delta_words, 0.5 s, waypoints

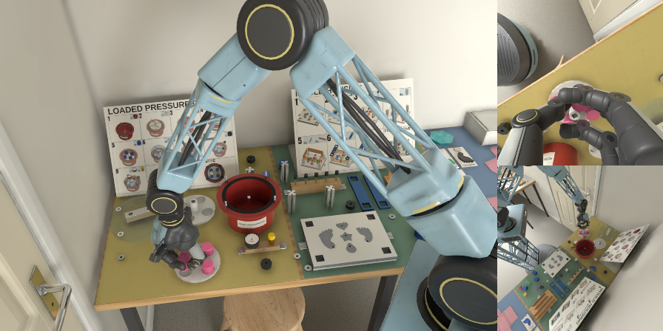R -215 910 718, -1 99 10, -89 -6 45, 29, tips 0 -26 176, 30 -20 143, 0 26 179, -30 -20 143. Camera 974, -3 64 77, 100 4 0

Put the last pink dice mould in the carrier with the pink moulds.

R right 1 down 23 away 1 tipaway 0 close 15t500506498i500500501m500491497r500500499
